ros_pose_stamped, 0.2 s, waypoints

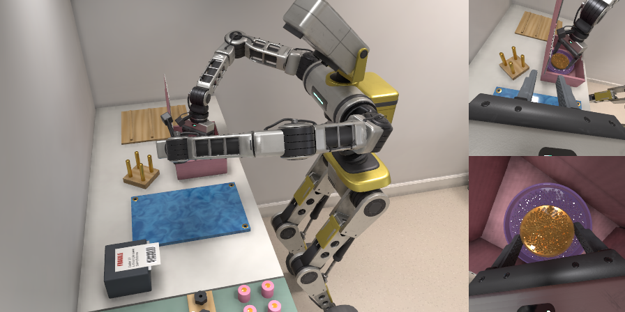R 490 -178 32, 14 13 -98, 68 -73 0, 94. L 580 47 217, -3 -85 -53, -100 3 0, 36. Base. Camera 656 1085 934, -19 -78 -59, -97 24 0
right_pose: {position: {x: 0.4898, y: -0.1778, z: 0.0319}, orientation: {x: -0.927, y: -0.363, z: -0.088, w: 0.034}}
right_gripper: {position: 0.0941}
left_pose: {position: {x: 0.5800, y: 0.0466, z: 0.2169}, orientation: {x: 0.609, y: -0.629, z: 0.336, w: 0.347}}
left_gripper: {position: 0.0361}
base: {forward: 0.0000, left: 0.0000, turn_left: 0.000}

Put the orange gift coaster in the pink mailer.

right_pose: {position: {x: 0.4897, y: -0.1777, z: 0.0325}, orientation: {x: -0.927, y: -0.363, z: -0.089, w: 0.034}}
right_gripper: {position: 0.1021}
left_pose: {position: {x: 0.5802, y: 0.0460, z: 0.2168}, orientation: {x: 0.609, y: -0.629, z: 0.336, w: 0.347}}
